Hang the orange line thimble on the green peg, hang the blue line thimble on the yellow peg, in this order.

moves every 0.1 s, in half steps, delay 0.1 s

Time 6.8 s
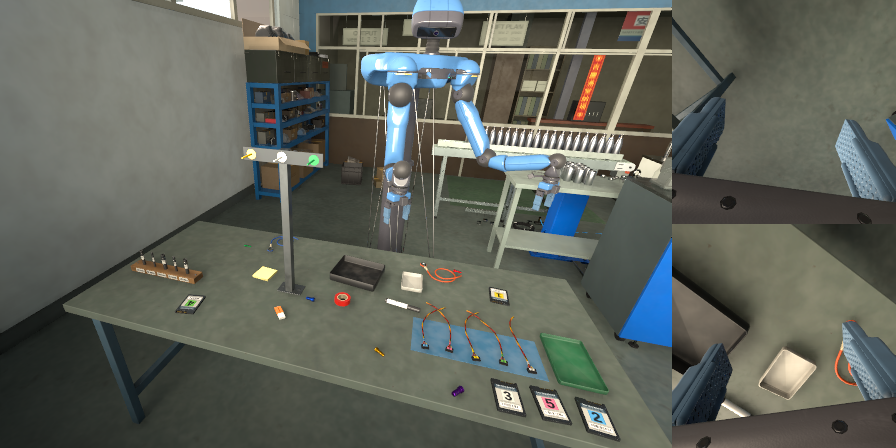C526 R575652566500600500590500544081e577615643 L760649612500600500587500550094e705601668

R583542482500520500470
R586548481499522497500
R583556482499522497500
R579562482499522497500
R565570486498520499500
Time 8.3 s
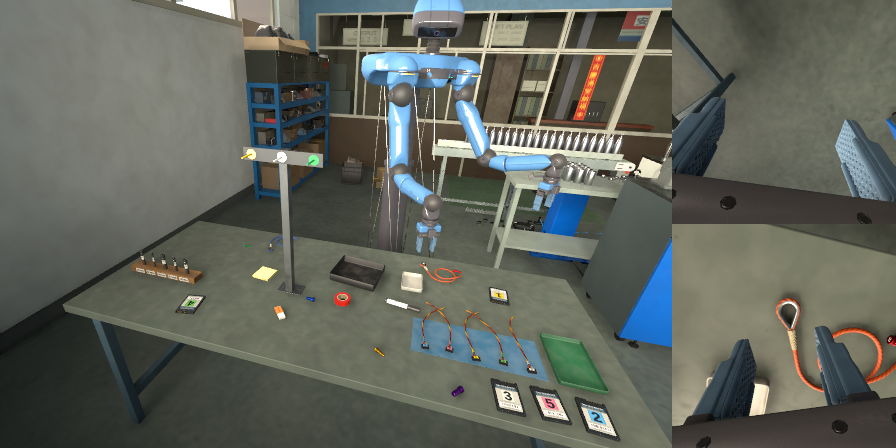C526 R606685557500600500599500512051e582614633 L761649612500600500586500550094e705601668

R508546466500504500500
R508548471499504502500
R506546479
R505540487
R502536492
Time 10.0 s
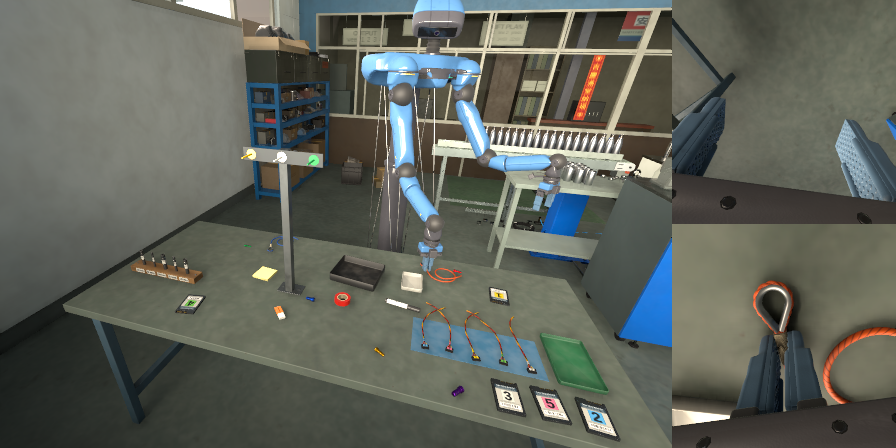C526 R608703550500600500600500509009e587610619 L761649612500600500587500550094e705601668

R500496500
R500476500
R500454500499504497500
R502436496493518492500
R505422494488532485500 L499498502
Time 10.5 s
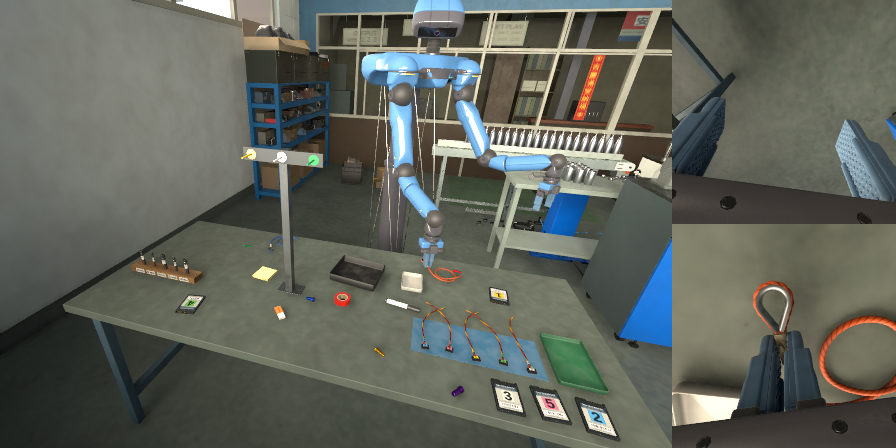C526 R609694549502600497600498503009e585612624 L761649612500600500587500550094e705601668

R508410493484542478500
R509402491482550473500
R508398488482554469500
R508396488483554467500
R511396488487552464500
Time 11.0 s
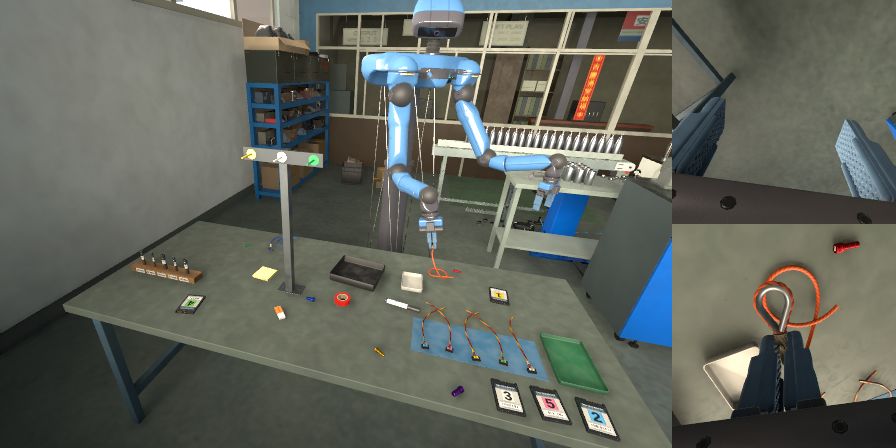C526 R611667547521595475587470461009e580615639 L760649612500600500587500550094e705601668

R511394488490552462500
R511394488492550458500
R511394488492548453500
R511392488495546453500
R509390487496544451500
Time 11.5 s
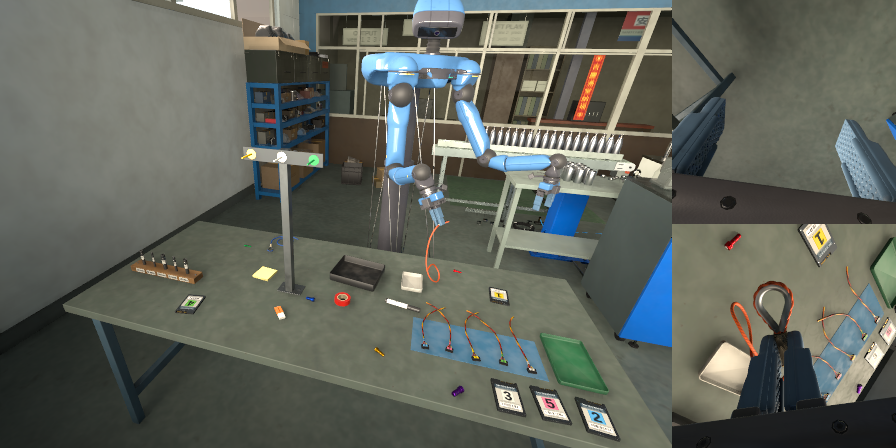C526 R614638544540579454543440433009e578616646 L760649612500600500587500550094e705601668

R509390487498542450500
R510392489500538446500
R510390489501536445500
R508390488504534444500
R508390488505530442500
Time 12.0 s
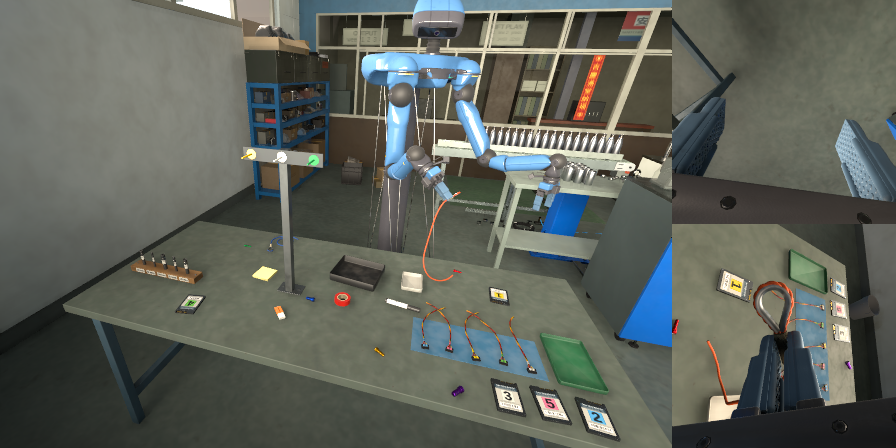C526 R616608541555555437483434427009e577616646 L760649612500600500587500550094e705601668

R507390490505526442500
R509390491506522440500
R509390491507520438500
R511390492508518439500
R513392493508514439500
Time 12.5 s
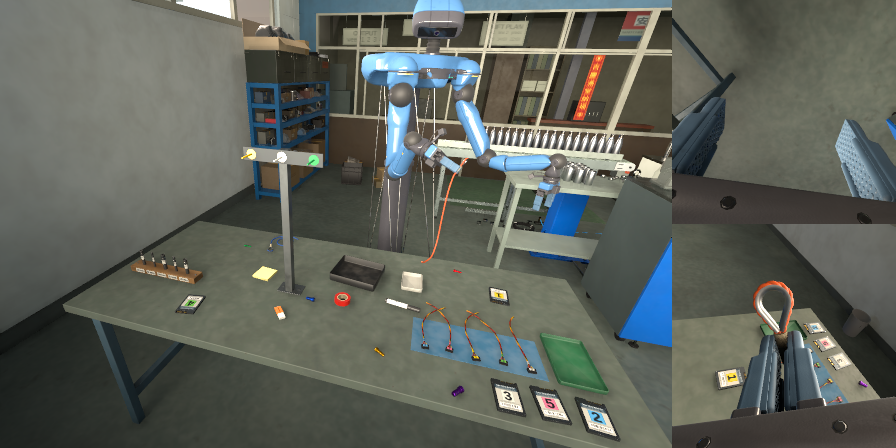C526 R619577538564525427437463432009e578615641 L760649612500600500587500550094e705601668

R515402496508508444500
R518414500507504450500
R520434501507504459500
R521452504505502469500
R512474504502500483500
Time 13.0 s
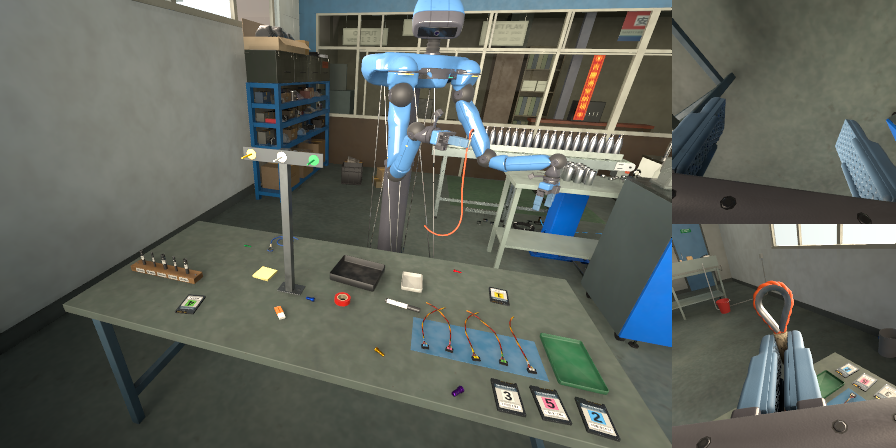C526 R624556538566502425425498434009e579615635 L760649612500600500587500550094e705601668

R504492502
hold
hold
R500500500 B500500499
B498496496
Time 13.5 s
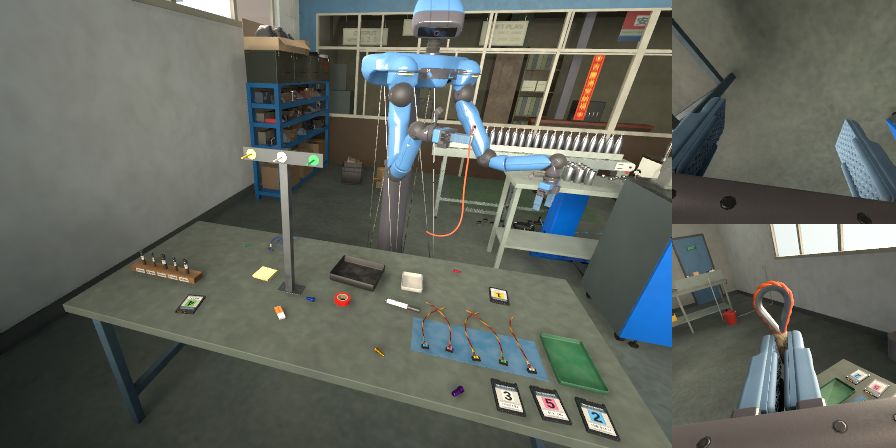C526 R624555538566500425425500434009e579615635 L760649612500600500587500550094e705601668

B494490491
B490484485
B487479480
R486498502499500497500 B484475476
B481470472
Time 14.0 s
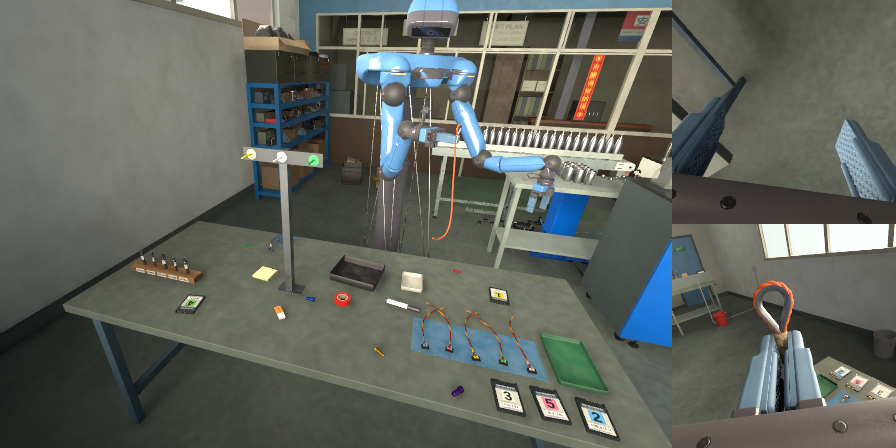C526 R604555538561500421421500439009e564615638 L744649603500600500590500545094e692601663

B479466468
B476463465
B474462462
B473459459
B472457458
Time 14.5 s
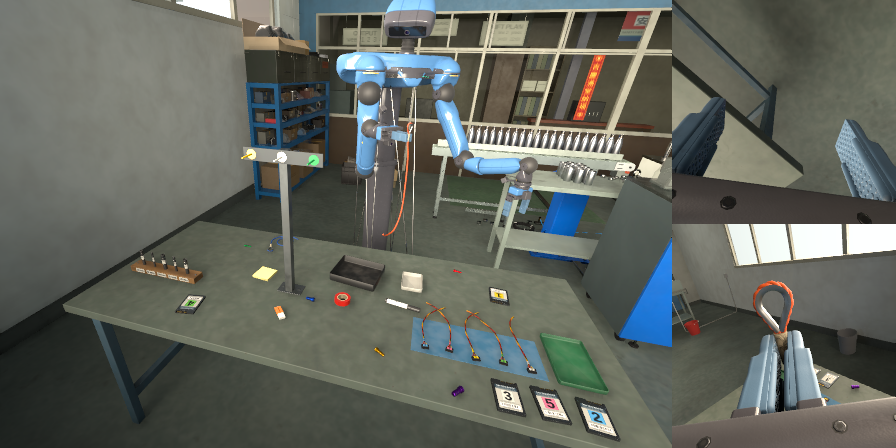C526 R557555543550500413413500450009e532615648 L706649588500600500595500532094e662601655

B471456458
B471456457
B472456458
B473458459
B474460461
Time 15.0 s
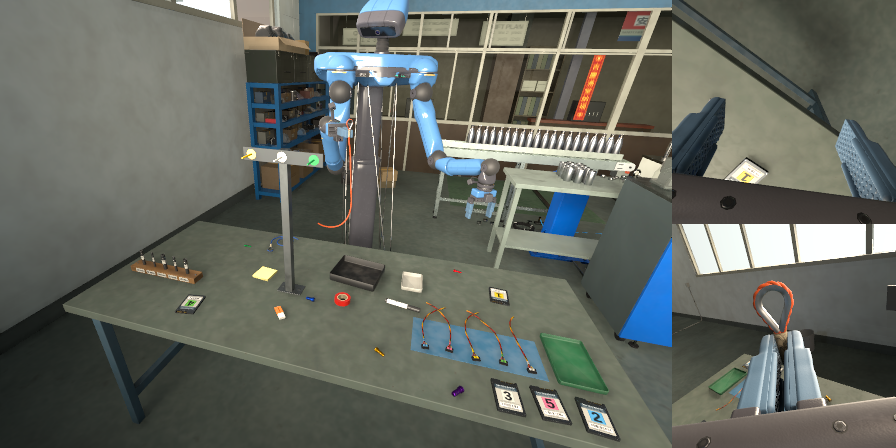C526 R504555557535500406406501465009e497615664 L658649577500600500599500516094e627601650

B475462463
B477465466
B480469469
B483473474
B486477478
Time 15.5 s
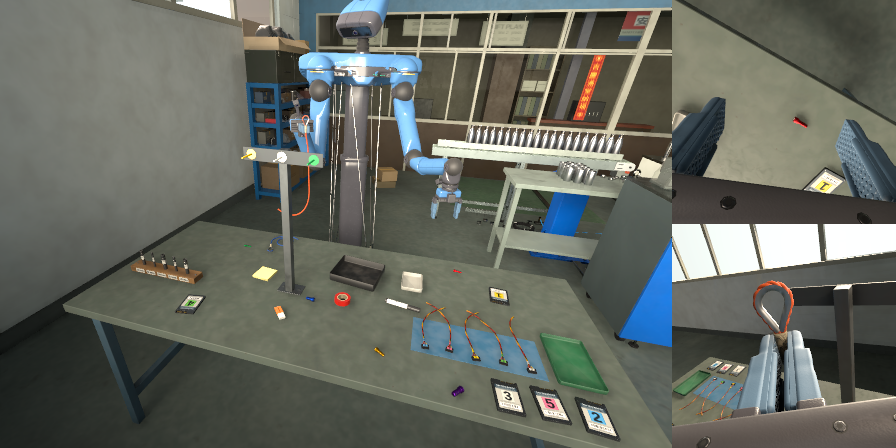C526 R466555574523500403403501477009e472615681 L621648575500600500600500503094e599601650

R506500496 B489482483
B493487488
B496493493
B499496497
B501493497
